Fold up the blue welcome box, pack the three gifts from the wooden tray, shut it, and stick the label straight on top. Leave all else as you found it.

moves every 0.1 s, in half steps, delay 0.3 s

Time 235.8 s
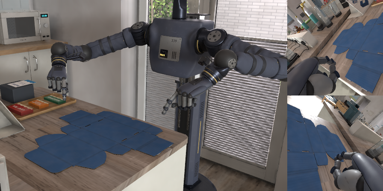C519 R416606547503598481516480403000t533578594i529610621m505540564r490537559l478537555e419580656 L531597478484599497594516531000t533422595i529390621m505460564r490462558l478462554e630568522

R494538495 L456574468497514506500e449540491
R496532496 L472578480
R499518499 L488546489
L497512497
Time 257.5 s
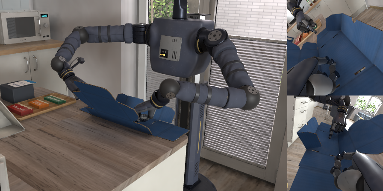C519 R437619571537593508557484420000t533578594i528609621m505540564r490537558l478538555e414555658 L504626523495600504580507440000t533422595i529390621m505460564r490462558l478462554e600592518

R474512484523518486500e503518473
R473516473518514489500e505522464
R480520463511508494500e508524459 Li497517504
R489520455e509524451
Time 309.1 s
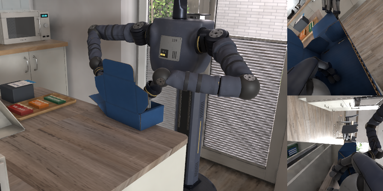C519 R455618593480569430594493467021t515529624i524565625m508566625r490540566l478539559e427556704 L498623536498600494583499444029t514477624i522434624m506431625r490460564l479461558e595579512

R525454461526516472500t500492500i500508500m497513500 Lr500500501
R526462459527516473500t500497500i500502500m497507500 Ll500500501
R529468462526516475500t500491500i500508500m497511500
R531474463524514476500m498508500
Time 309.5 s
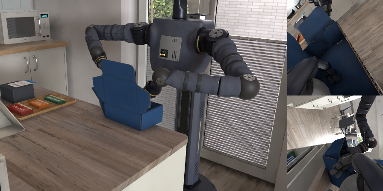C519 R460606588486582445587484454034t515524624i524570625m507574625r490540566l478539559e422556696 L498623536498600493583498445030t515477624i522434624m506429625r490460564l479461558e595579512

R521484474518510484500m499506500
R508494485m499502500
Rm500499500
Rm500498501
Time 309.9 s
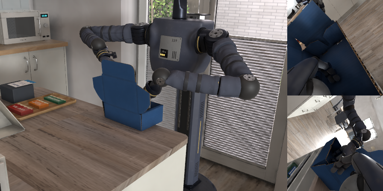C519 R467600581497592462579479442052t515515624i524578625m504585625r490540566l478539559e417557683 L498623536498600494583498445030t515477624i522434624m506429625r490460565l478461559e595579512

Rm501497501
Rm501497501
R500504494m501497500
Rm502498500
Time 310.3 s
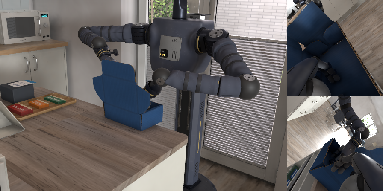C519 R468599581498593463578479441053t515514624i524579625m504584625r490540566l478539559e417557683 L498623536498600494583498445030t515477624i522434624m506429625r490460565l478461559e595579512

R500504494m502498500
hold
Rm501499500
hold
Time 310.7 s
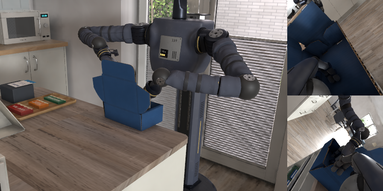C519 R468599581498593463578478441050t515514624i524579625m506579626r490540566l478539559e417557683 L498623536498600494583498445030t515477624i522434624m506429625r490460565l478461559e595579512

R495508493m501500499
R488522489
R482528484
R479518484501500499500m500501500
R479500484m499501500
R479482484
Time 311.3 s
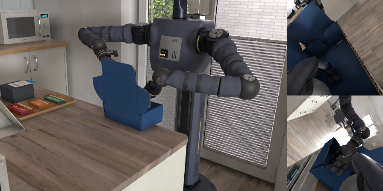C519 R467602580498593463578478441050t515514624i524579625m507579625r490540566l478539559e417558682 L498623536498600494583499445030t515477624i522434624m506429625r490460565l478461559e595579512

R482476487
Rm500501501
Rm500501501
hold
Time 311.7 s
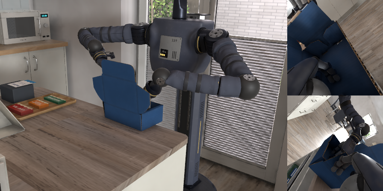C519 R463600578498593463578478441050t515514624i524579625m506579625r490540566l478539559e417557682 L498623536498600494583498445030t515477624i522434624m506429625r490460565l478461559e595579512

hold
R515506481501498499500
R530508467503498497500e489500455
R536510460504500496500
R536508460503500494500
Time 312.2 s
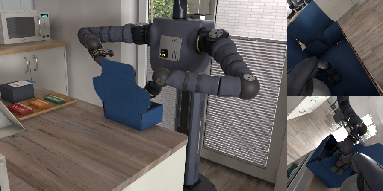C519 R463599577498593463578478441051t515514624i524579625m506580626r490540566l478539559e417558680 L498623536498600494583498445030t515477624i522434624m506429625r490460565l478461559e595579512

R534512463504500493500
R531518466505500494500m500501500
R527528468507500498500
R523538472510502504500t500503500i500502501m500497500
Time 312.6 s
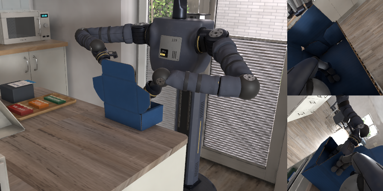C519 R471601571502594465577476441050t515514624i524579625m506578625r490540566l478539559e415559669 L498623536498600494583498445030t515477624i522434624m506429625r490460565l478461559e595579512

R516544479516504512500t501506499i500500501m500497499l501500500
R509546487519506520500t501513498i500495499m500493498r500500497l501500498
R504542493522506526500t502524495i499488498m500488497e503488438
R500538494524508527500i499488498r500500497l501500497
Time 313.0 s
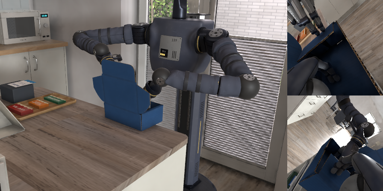C519 R477607566502596471577480439046t515515624i523575625m506578626r490540566l478539559e414561658 L498623536498600494583498445030t515477624i522434624m506429625r490460565l478461559e595579512

R500526494521510530500t500510498r500500497
R501516493515510528500i500494499m500497500l500500498
R500510492509508517500t501507499i500494500m500496500r500501497l500501498
R498508493505504507500t501509498
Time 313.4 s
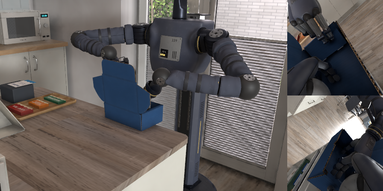C519 R477614566483598487575504434018t516534621i523566624m506566623r490540563l479540557e415558644 L498623536498600494583498445030t515477624i522434624m506429625r490460565l478461559e595579512

Rt502513497i500494500m500496500
Rt502515496i500493499m499495499r500501498l500500499
Rt502516495i499492498m499494499
R496506496500498497500t502518494i499491498m499493498
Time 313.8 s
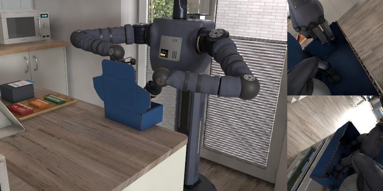C519 R478615565472596493571516431015t515533622i523563624m506563623r490541560l479540554e417557639 L498623536497600494583499445030t515476624i522434624m506429625r490460565l478461559e595579512

R493506499492496490500t503519493i499490497m500492497
R490506499485494484500t503521492i499489497m500491497
R489506501483492480500t503522492i498488497m500491497
R492504500482492478500t503522491i498487496m500490496
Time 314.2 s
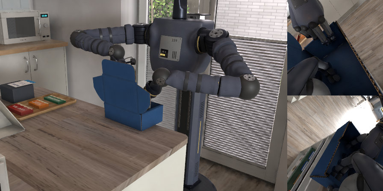C519 R478614565473596491571514431013t515534623i523562625m506562624r490542559l478540553e416558642 L498623536497600494583499445030t515476624i522434624m506429625r490460565l478461559e595579512

R494504497481492477500t503522492i498487496m499490496l501501499
R496502496481492477500t503521491i498488495m499489495r500501499
R496502496481492477500t503522491i498488496
R496502496481492477500t503523490i498488495m500489495
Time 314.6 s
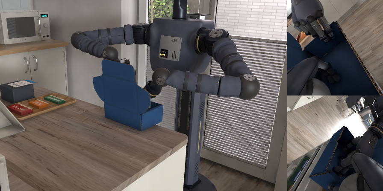C519 R477615566488597478575495435004t516539621i523558624m506559623r490542559l478540553e415562655 L498623536498600494583498445030t515477624i522434624m506429625r490460565l478461559e595579512

R496500496481494477500t504523489i499487495r500500499l500500499
R497500494479494478500t504524489i499486494m500487494
R498500493487496485500e502506521
Rt503525488i497485493m498486492r500501499
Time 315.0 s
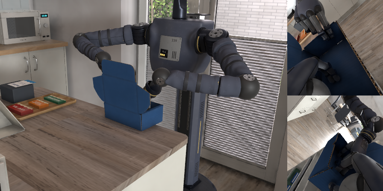C519 R476614567505593465577474441004t516540621i522558625m506559624r490543558l479541552e415565664 L498623536498600494583498445030t515477624i522434624m506429625r490460565l478461559e595579512

hold
hold
Rt504526487i497484493m500485491 L515514495
R500500492500500500500 L520482493
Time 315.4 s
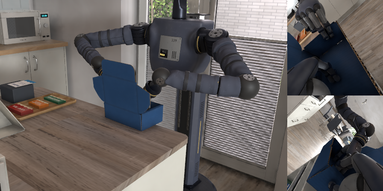C519 R476614567513590458575464445003t516540621i524558625m506559624r490543557l478541552e415565667 L498623536498600494583498445030t515477624i522434624m506429625r490460565l478461559e595579512

R501500490507502504500 L518450495t500501500i502496501r500500501
R504500496517504508500t503522490i497485493m500485492r500500499l500501499 L516420501e509460490
R501502499523504510500t503522489i496483492m500484491 L520408508e511452488
R496506502526506513500t503523489i496481492 L530408506501502501500t499499500i500505500m500503500
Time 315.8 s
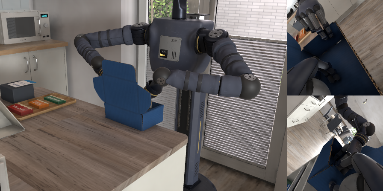C519 R476615566513591459575465445003t516541621i524558625m506559624r490543557l478541552e415565665 L500620535500600494583497445032t515476625i523430626m506429625r490460565l478461559e597577511

R496506499525506512500t503524487 L549430494515508508500m500504500
R495506493523506510500t503524488i497483493 L558460478522514512500t500497500m500504500
R482508473516502506500 L528482461519510509500t501492498i500503499m500503499r500500499
R464508454 L486496450507502504500t500499500i500501500m501501500r500501500
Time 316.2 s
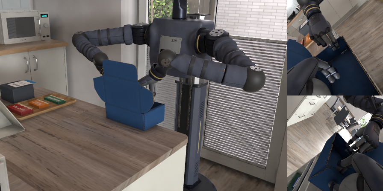C519 R476614565504597475576480438003t517541622i524558625m510559624r490543556l478542551e414560657 L505602537498600495582499443029t515475624i524431626m506430625r490460566l478461559e603569510

R451508441503498500500 L462502444501498499500i500499500r500500501
R448508442500496500500 L459502444501496499500i500499500m500500501r500500501
R452508443500496500500 L464502445500496500500
R455508440 L466500445t500501500
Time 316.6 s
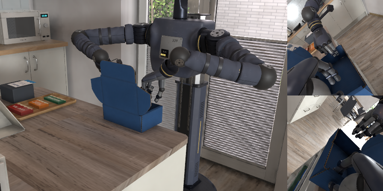C519 R472614559500599483576489436003t517540622i523558625m510559623r490543556l478542551e415559649 L509598528493600505579509440021t515470624i524435625m506434625r490460566l478461559e605569511

R455508440500498500500e511510456 L465500444500498500500
R452508440500496500500e512508454 L462502444500496500500
R449508440e514510455 L464502445
R455508445500498500500e515512457 L466500448497496500500
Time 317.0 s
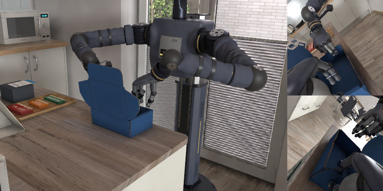C519 R462614546500599484577489437003t517540622i523558625m510559623r490543556l478542551e417561640 L501598516493600505581509441024t515472624i524434625m506434625r490460566l478461559e596570509

R472508466 L480502468
R488508486 L492502488
L499500499500500500500
hold
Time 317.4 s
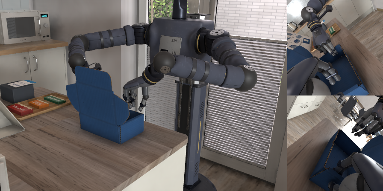C519 R453614535501599484579489439003t517540622i523558625m510559623r490543556l478542551e419563632 L494598505493600505582509444024t515473624i524434625m506434625r490460566l478461559e588569508

L497504494
L486520477
L476538461
Rt504525487m496484492 L479552470
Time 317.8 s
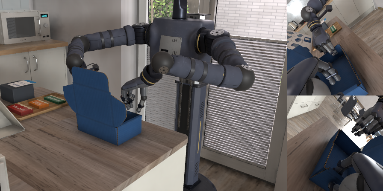C519 R453614534501599484579489439003t517540622i523558625m510559623r490543556l478542551e419563632 L494598505493600505582509444024t515473624i524434625m506434625r490460566l478461559e588569508

L489560485e492514503
L496562496e500520506
L499556499t500497500i500503500m500503500e500522506
L497540500t501492499m500504499r500500499
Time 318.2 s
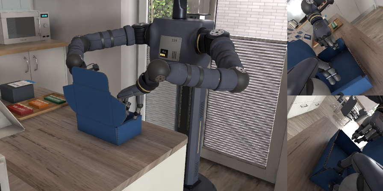C519 R453614534501599484579489439003t517540622i523558625m510558623r490543556l478542551e419563632 L490606499493600505582509444024t515473624i524434625m506434625r490460566l478461559e583572509

R497510500 L497520500t500497500i500502500m500503500
R499516499503500497500 L499514499m500501500r500500501
R498524496508500494500 L501518499t500490497i499505499m500506498r500499500l501500499
R498532496511500494500 L501524499t502476491i498512496m500512495r500499498l501500497
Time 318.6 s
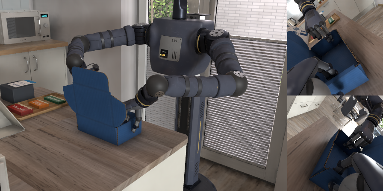C519 R453614534501599484579489439003t517540622i523558625m510558623r490543556l478542551e419563632 L489616499492600505582509444017t516468624i524436625m506437625r490460565l478461559e583576510

R498540496513500495500 L501532499t504469485i498516494m499515492r500500497
R500546494513500495500t503527486m495488495 L501538499t503475489i499510497m499509496r500499498l501500497
R500552494513500495500 L501544499t502481493i499504499m500505498r500499498
R498548496510500495500t503526487i498486494m497489496 L501544499t502484494i499503499m500504499r500499498l500500498
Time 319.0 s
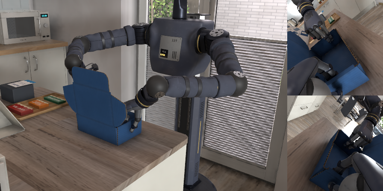C519 R453615534504599488578489438003t517540622i523557625m510558622r490543556l478542551e421564629 L489616499491600504582509443005t515464623i522444623m506444623r490458562l479461557e583576510

R497546494t503524489i499487495m499490496 L500544497t501489496i500502499m500502499
R497546494t503518493i500490496m500493497 L500546497t501496499i500501500m500501500r500501501l500500501
R497546494t502512496i500494498m500495499 Lt500499500i501500500m499500500r500501501
Rt501505498i499498499m500498499 L503544497t500499500m500499500
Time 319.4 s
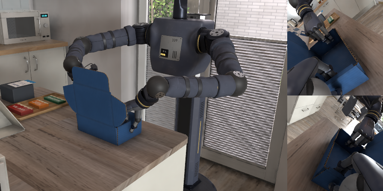C519 R453616534506600492578490438003t515539622i522556624m506557623r490543556l478542551e422565627 L489617499491600503582509443005t515464623i522445623m506444622r490455559l479461554e583577510

R496546496t500501499i499501500m500501500 Lr500500502
Rt500500499i499503500m500503500r500500501 L504542496t500499499i500498500m500498500
Rt500499499i500504500m500504500 Lt500501499i500496500m500496500
R496542499t500499499i499505500m500505500
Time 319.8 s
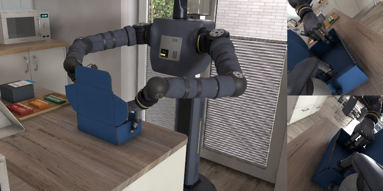C519 R454617534505599492578491438006t515536622i522556624m506557623r490543554l478542550e422565627 L489617499490599502582509443008t515468624i523445623m505444622r490455558l479461555e583577510

Rm500502500 Lr500501503
Rr500500502 Lt501499499
R494536500t500498501i501503501m500502501r500499504l500499502 L505538494t501500499i500499500m500499500r500501504
R493512502t500495502i502504501m500503502r500498509l500499503 L505518494r500501505
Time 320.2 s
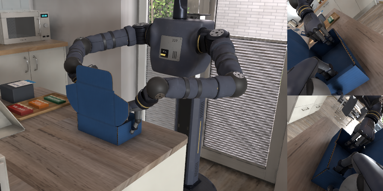C519 R454617533505599491578490438014t515533622i522561624m506562623r490543553l478542550e422565627 L489617499490599502582510443013t515469623i523441623m506440622r490455558l479461555e583577510

R492482500t500493503i502505501m500505502r499498510l501498506e497480500 L505492494i500499500
R494454497t500496502r499499514l501499503e496468499 L504470496t500500501r500501505
R497430500t500498501m500503501r499500508l501498505e494464503 L501448499t499502501i500497501m500497501r500502505l500500501
R499420516i500501500r500500503e491460513 L502436504t499504502i500495502m500495502r500501501l500500502
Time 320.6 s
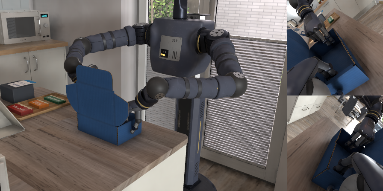C519 R453617534505600493578491438020t515529623i523565625m506564624r491541558l478541553e421563627 L489617499491600503582509443014t516469622i523440623m506439622r490456560l479461556e583576510

R500426524t500499500r500500499 L505438507i500494502m500495502r500502500
R499456516l500500502 L519442512t500503501i500495501m501496502r500502500l500500502
R499488504l500500501 L533450514r500502501l500500502
Rr500500499 L526470510t500501500
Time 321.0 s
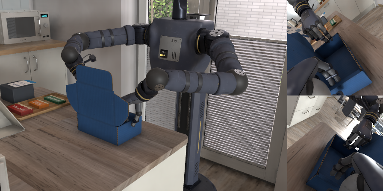C519 R452602535506600494578491438027t515526624i523568625m506568625r490541568l479539558e419555629 L490606498493600505582509444021t515472624i523436624m506435624r490457565l479461557e583571508

Lm500499500
Lr500500501
hold
L500502500
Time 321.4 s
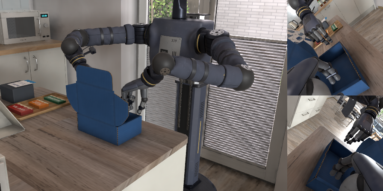C519 R453598537507600494578491438028t515525624i523568625m506568625r490541567l478539559e419555630 L495597501493600505582509444026t515474624i523433625m507433625r490460565l478461559e588569508

hold
R501500501 L503500500
R502498504 L503498503
L502498504
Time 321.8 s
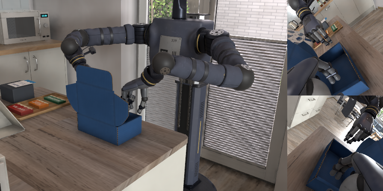C519 R452599537507600494578491438028t515525624i523568625m506568625r490541566l478539559e419555630 L494597501493600505582509444027t515474624i523432625m506432625r490459566l478461559e588569508

hold
R501500501
hold
R499500501t500498500i500503500m500503500 L503500500
